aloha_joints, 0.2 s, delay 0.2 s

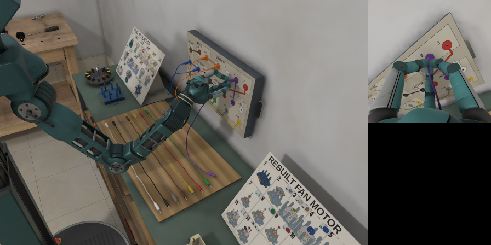R joints 22 31 106 84 -31 96, 688 -127 1222, 100 1 0, 0 -37 -93, 1, tips 0 -13 151, 7 4 152, -6 3 152. Torso joints 624. Base. Camera 121 -834 1766, 38 67 -63, 88 -48 2
[0.387, 0.548, 1.849, 1.471, -0.539, 1.671, 0.01, 0.000, -0.013, 0.151, 0.007, 0.004, 0.152, -0.006, 0.003, 0.152, 0.624, 0.000, 0.000, 0.000]

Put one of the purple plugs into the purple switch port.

[0.377, 0.566, 1.811, 1.495, -0.531, 1.633, 0.00, 0.000, -0.011, 0.150, -0.001, 0.000, 0.148, 0.002, -0.001, 0.148, 0.624, 0.000, 0.000, 0.000]
